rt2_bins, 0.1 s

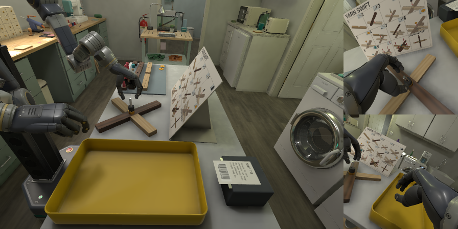R 386 -355 953, 39 34 -86, 88 13 45, 12, tips 15 33 124, 24 60 126, 6 60 125, -10 40 66, -21 39 60. L 474 -84 908, 7 -24 -97, -97 -25 -1, 40, tips 15 -19 124, 24 -74 125, 7 -74 125, -10 -41 62, -22 -39 56. Base. Camera 615 -716 1276, 6 81 -58, 100 -2 6

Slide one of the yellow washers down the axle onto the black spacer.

0 128 128 128 128 128 128 222 128 128 128 128 128 128 128 128 128 128 128 128 128 128 128 128 128 134 128 128 128 148 128 128 128 128 128 128 128 128 128 128 128 128 128 128 128 128 128 128
